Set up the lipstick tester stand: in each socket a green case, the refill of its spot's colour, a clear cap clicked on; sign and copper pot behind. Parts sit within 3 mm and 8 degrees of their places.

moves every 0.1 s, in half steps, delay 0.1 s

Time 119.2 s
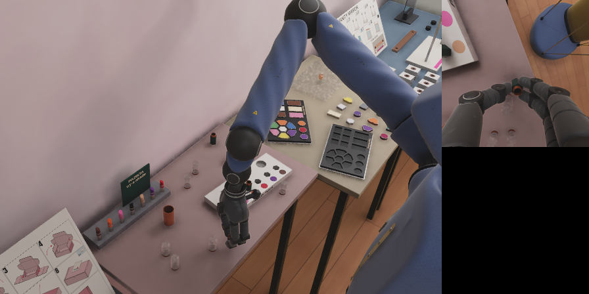C541 R520788479500600496543497410010t500483676i515515678m485517678e572654568

R536474588500506500500e592482556
R535478591502506499500
R534478592502506499500
R535478591502508499500i500493497m500491496
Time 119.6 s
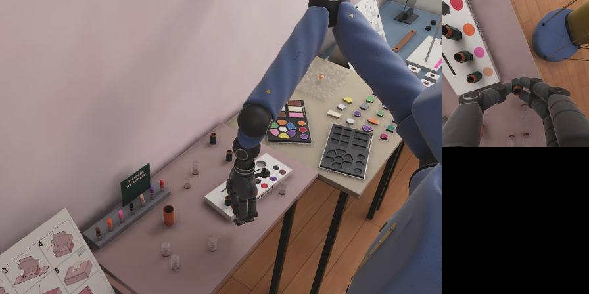C541 R527784496500600496540497408010t500483676i515515678m485517678e586651577

R537478592502508499500m500491497e600498546
R535478591502508499500e600496541
R535478591500508500500e601500535
R535482591502508499500m500492497
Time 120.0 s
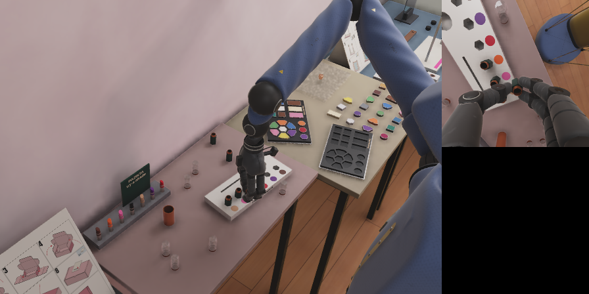C541 R534780516500600496534496406010t500483676i515515678m485516678e607651587

R535486594503506500500
R531498586503506500500m500491497
R528514573502506499500t500511496i500492497m500490496e563522522
R520526548502504499500t500512495i500491497m500489496e536522514
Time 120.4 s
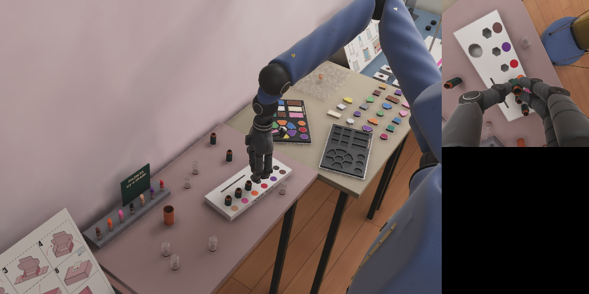C541 R542778538499600496529496404010t500483676i515515678m485516678e630655595

R509528526t500511496i500492497m500490496e516520510
R504524507t500510496i500493497m500492497
R502516499t500509497i500494498
R502508496
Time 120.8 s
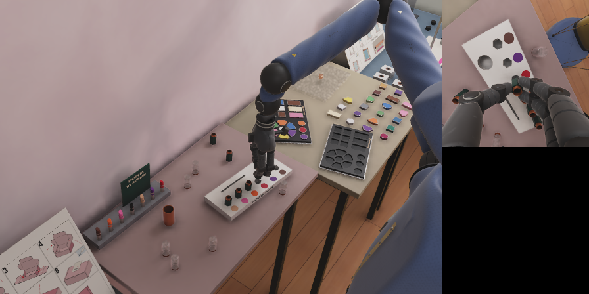C541 R544784543500600496528496404010t500483676i515515678m485516678e631658596

hold
hold
hold
hold
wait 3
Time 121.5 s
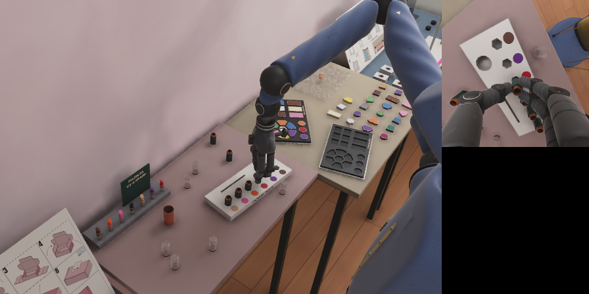C541 R544785543500600496528497404010t500483677i515515678m485516678e631658596

R500500497
R499504498
R499508498
R500508497
R500508497
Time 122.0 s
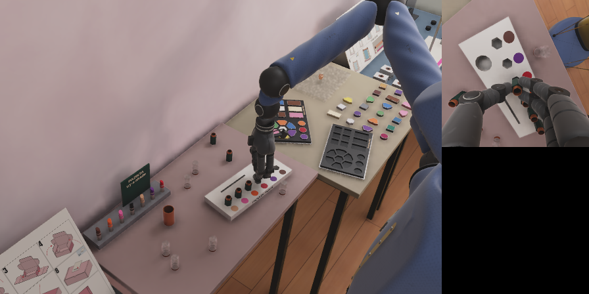C541 R543787543500600496528497404010t500483677i515515678m485516678e630659596

R500508497
R500508497
R500508497
R502508499
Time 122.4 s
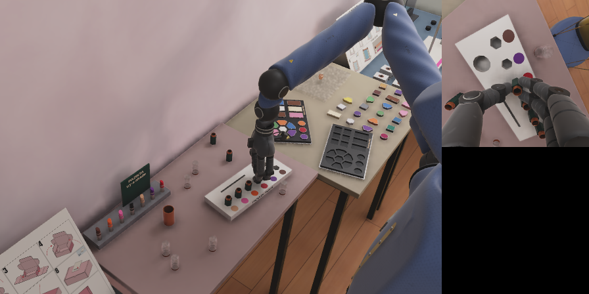C541 R543789543500600496528497404010t500483677i515515678m485516678e630660597

R502508499
R500506497
R500506497
R500504497
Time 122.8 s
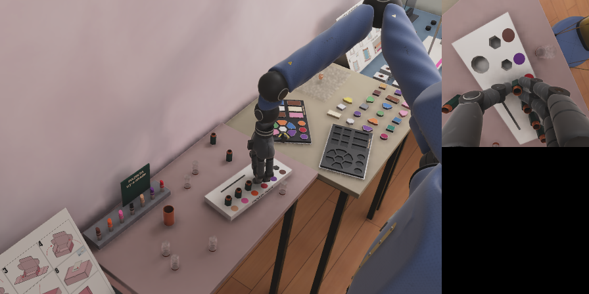C541 R543791543500600496528497404010t500483677i515515678m485516678e629662597

hold
Rt500510496
Rt500511495i500492497m500491497
hold
Rt500506498i500496499m500495499
Rt500499500i500500501m500499500
Rt500498500i500502500m500501500
Rt500497500i500503500m500503500
Rt500497500i500504499m500504499
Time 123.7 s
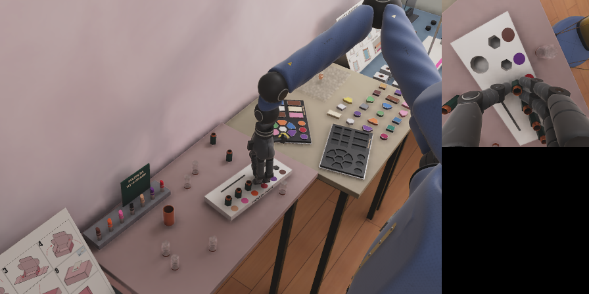C541 R543791543500600496528497404014t500481677i515517678m485518678e629662597

Rt500492500i500508500m500508500
Ri500509500m500508500
Ri500509500m500508500
Rt500499500i500503500m500502500
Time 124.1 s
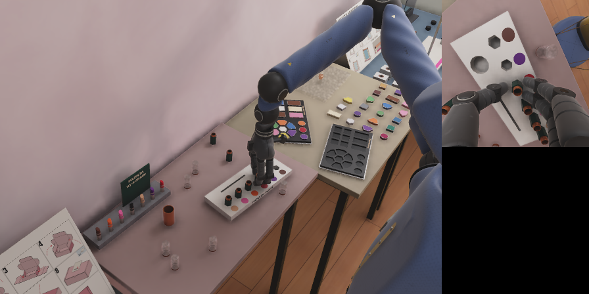C541 R543792543500600496528497404030t500474677i515526678m485526678e629662597

Rm500499500
R500488497i500498500
R500474497
R494458505e512478495
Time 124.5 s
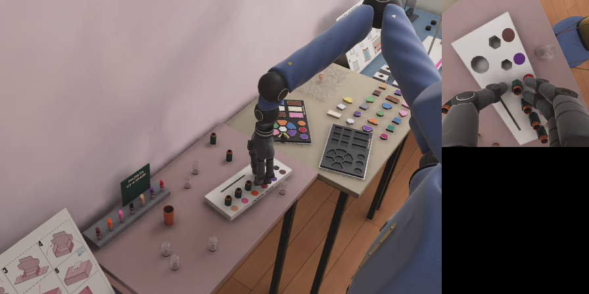C541 R543789543499600496528497404029t500474677i515525678m485525678e630661597

R484448519500496500500e512470492
R470452539500492500500
R454468560502488499500
R443482575502484499500
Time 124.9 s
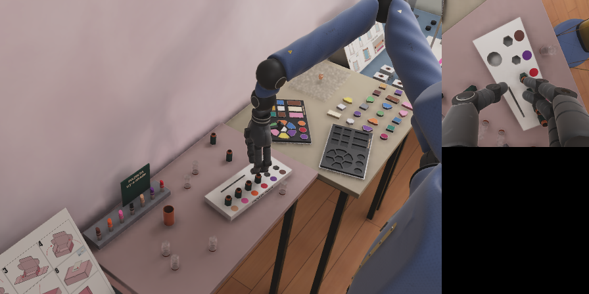C541 R539781549499600496532497405029t500474677i515525678m485525678e631656596

R440486577500482500500e476496494
R441488576501482502500e472494492
R443490572501482502500e467496492
R453500561501484502500
